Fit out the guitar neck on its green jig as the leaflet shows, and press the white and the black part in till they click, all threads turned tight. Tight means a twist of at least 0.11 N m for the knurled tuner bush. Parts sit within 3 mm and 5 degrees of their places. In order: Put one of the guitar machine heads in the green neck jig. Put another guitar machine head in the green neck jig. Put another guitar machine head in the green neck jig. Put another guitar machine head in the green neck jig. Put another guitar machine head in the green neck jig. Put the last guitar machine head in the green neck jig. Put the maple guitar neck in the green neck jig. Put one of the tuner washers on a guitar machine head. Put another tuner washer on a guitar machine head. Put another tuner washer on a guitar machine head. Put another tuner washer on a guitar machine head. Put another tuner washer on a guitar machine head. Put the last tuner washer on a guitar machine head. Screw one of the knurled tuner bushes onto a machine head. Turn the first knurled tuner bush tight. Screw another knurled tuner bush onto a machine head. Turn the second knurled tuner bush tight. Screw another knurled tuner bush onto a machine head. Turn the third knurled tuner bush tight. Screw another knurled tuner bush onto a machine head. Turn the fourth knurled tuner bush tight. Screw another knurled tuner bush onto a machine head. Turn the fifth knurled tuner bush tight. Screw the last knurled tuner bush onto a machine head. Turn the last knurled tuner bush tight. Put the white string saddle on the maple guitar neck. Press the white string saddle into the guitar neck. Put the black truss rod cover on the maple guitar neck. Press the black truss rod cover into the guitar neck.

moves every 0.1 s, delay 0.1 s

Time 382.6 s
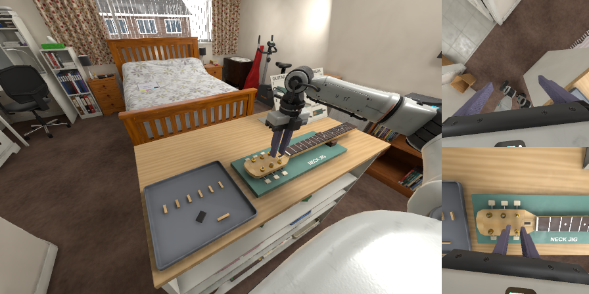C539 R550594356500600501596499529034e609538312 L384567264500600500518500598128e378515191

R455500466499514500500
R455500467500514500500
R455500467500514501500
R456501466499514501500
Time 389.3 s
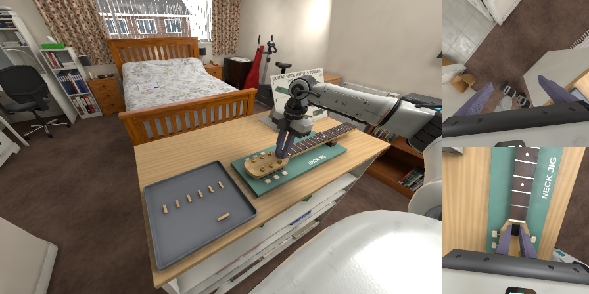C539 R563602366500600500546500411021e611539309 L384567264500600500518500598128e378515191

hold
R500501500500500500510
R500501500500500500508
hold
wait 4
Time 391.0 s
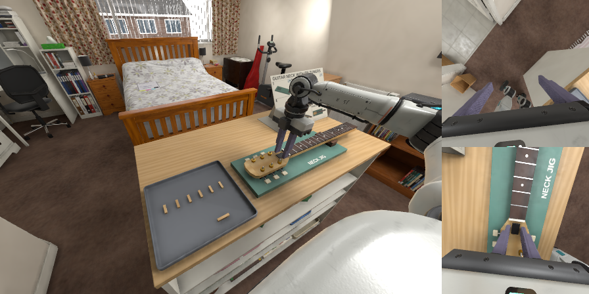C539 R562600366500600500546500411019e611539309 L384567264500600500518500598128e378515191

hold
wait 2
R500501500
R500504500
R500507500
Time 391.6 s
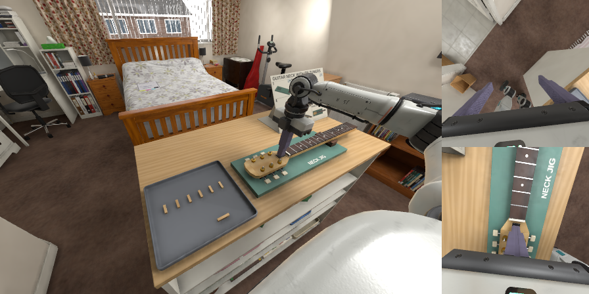C539 R562601366500600500546500411000e611539309 L384567264500600500518500598128e378515191

R500508500
R500511500
R500514500
R500516500
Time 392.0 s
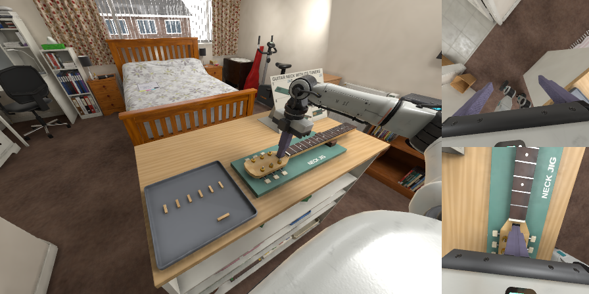C539 R563602367500600501546501411000e612540310 L384568264500600500518500598128e378515191

R500517500
hold
hold
R500511500
R500503500
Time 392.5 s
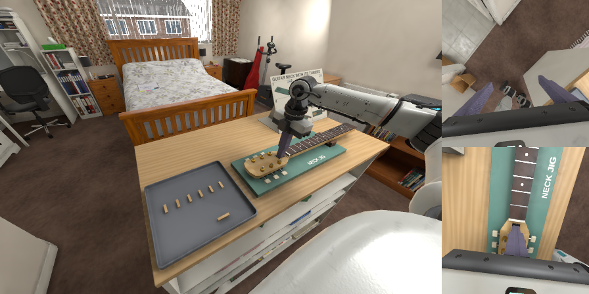C539 R563602367500600501546501411000e612540310 L384568264500600500518500598128e378515191

R500487500
R502469501499500500540
R509461503500500500540
R519465505500500500540
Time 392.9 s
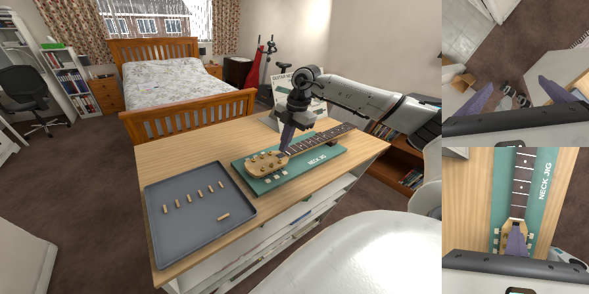C539 R564591367500600500546500411005e611538310 L384567264500600500518500598128e378515191

R532473509500500500540
R541479512500500500533
R544481512
R545481512
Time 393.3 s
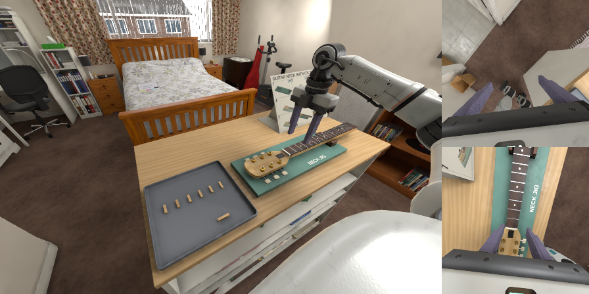C539 R580580371499600500546500411060e613537308 L384567264500600500518500598128e378515191

R545481512
R543482512
R537485510
R528488508e496494504 Le500501500
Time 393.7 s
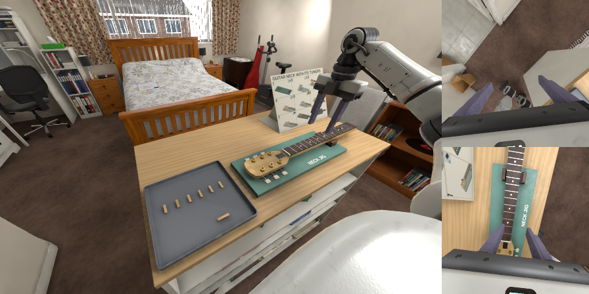C539 R599573376499600499546500411060e612536308 L384567264500600500518500598128e378515191

R516493505
R506497503
hold
hold
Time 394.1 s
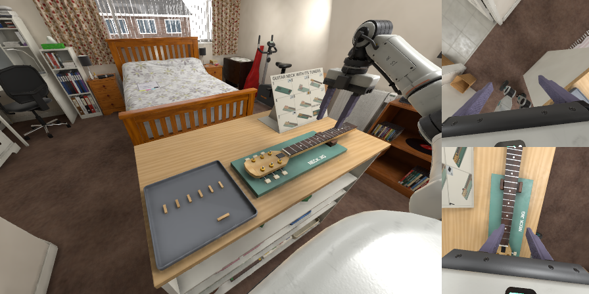C539 R603571377500600500546500411060e611534309 L384567264500600500518500598128e378515191

hold
hold
hold
hold
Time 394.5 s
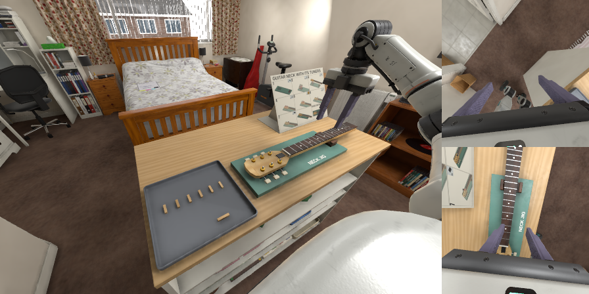C539 R603571377500600500546500411060e611534309 L384567264500600500518500598128e378515191

hold
hold
hold
hold
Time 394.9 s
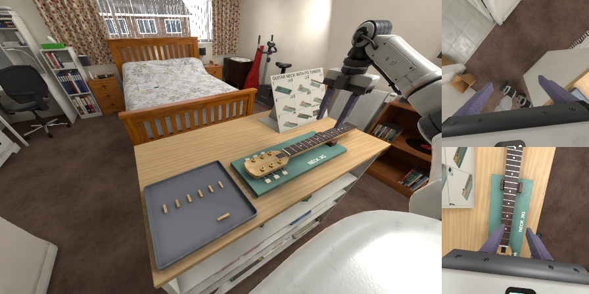C539 R603571377500600500546500411060e611534309 L384567264500600500518500598128e378515191

done
